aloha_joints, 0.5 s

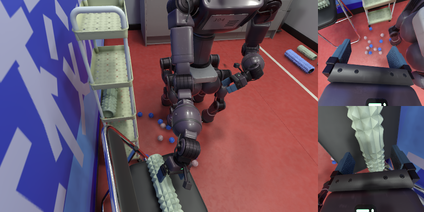R joints 75 14 31 55 -27 -78 -19, 846 -389 590, 16 -36 -92, 11 -92 38, 94. L joints 14 19 -16 131 58 -75 94, 400 50 654, -1 -84 -55, -92 22 -32, 94. Torso joints 77. Camera 1141 -519 1349, -67 15 -73, 18 98 3
[0.238, 0.326, -0.282, 2.279, 1.015, -1.314, 1.636, 1.00, 1.306, 0.239, 0.547, 0.967, -0.468, -1.366, -0.337, 1.00, 0.077]

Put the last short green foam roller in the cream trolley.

[0.238, 0.326, -0.282, 2.279, 1.015, -1.314, 1.635, 1.00, 1.360, 0.331, 0.547, 0.620, -0.458, -1.113, -0.259, 1.00, 0.077]
